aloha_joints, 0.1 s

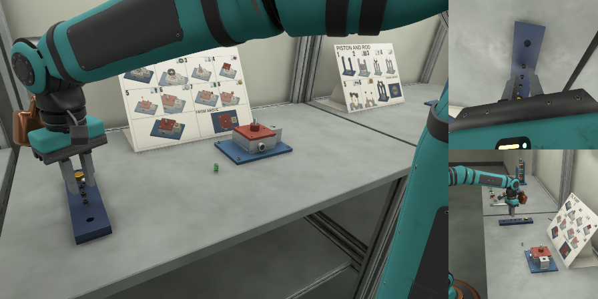R joints -15 -1 108 0 73 10, 616 144 68, 0 -1 -100, -9 100 -1, 22. Camera 120 297 375, 59 -67 -45, -74 -67 3
[-0.256, -0.017, 1.892, -0.007, 1.267, 0.170, 0.20]

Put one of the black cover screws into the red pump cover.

[-0.257, -0.015, 1.900, -0.002, 1.255, 0.169, 0.20]
